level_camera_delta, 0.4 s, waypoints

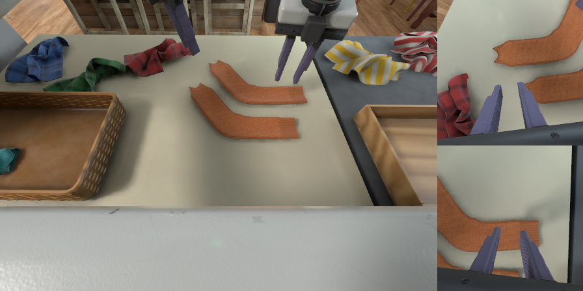R 181 305 389, 2 100 9, 98 0 -19, 36. L -74 265 459, 23 97 12, 54 -2 -84, 29. Base. Head 0 60. Camera 1145, 0 87 50, 100 0 0

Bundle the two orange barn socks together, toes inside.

R542514489493484505496 L557547545496500503500 B500500500
